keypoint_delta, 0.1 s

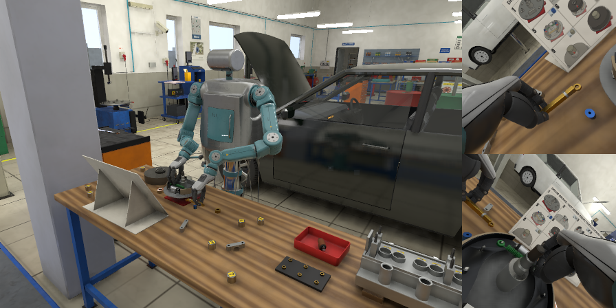R -295 620 1421, -13 96 -23, -59 -26 -76, 3, tips 15 39 122, 24 56 124, 6 58 124. L -145 641 1234, -1 100 0, 62 0 79, 5, tips 15 -36 124, 23 -55 126, 5 -56 125. Base. Camera 715, 0 31 95, 100 -1 0

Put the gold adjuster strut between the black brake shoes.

R499490501507503510492497490t500491502i500506501m500505500 L493449520497500498503500505t502481493i498511496m500509496 B500500500
